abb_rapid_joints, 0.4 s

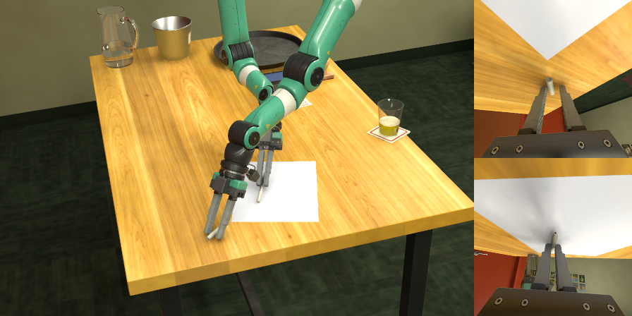R joints -56 1 86 -38 -47 52, 328 96 16, 73 29 -62, -36 93 0, 8. L joints -11 38 40 -5 -44 8, 564 103 15, 56 -5 -83, 10 100 1, 26. Torso joints 559. Base. Camera 1548 880 994, -69 -49 -53, -55 84 -6
T_ROB_R: MoveAbsJ [-56.5,0.9,85.8,-38.0,-47.3,51.6], vmax, fine, tool0;
T_ROB_R: g_MoveTo 7.7;
T_ROB_L: MoveAbsJ [-11.2,38.1,39.8,-4.9,-44.1,7.9], vmax, fine, tool0;
T_ROB_L: g_MoveTo 26.3;
Set_torso [558.7];
Set_base [0.0,0.0,0.0];

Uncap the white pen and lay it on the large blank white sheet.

T_ROB_R: MoveAbsJ [-56.5,1.2,85.8,-37.5,-48.1,51.4], vmax, fine, tool0;
T_ROB_R: g_MoveTo 65.7;
T_ROB_L: MoveAbsJ [-11.2,38.0,40.4,-4.8,-44.5,7.8], vmax, fine, tool0;
T_ROB_L: g_MoveTo 66.3;
Set_base [-0.2,0.2,0.0];
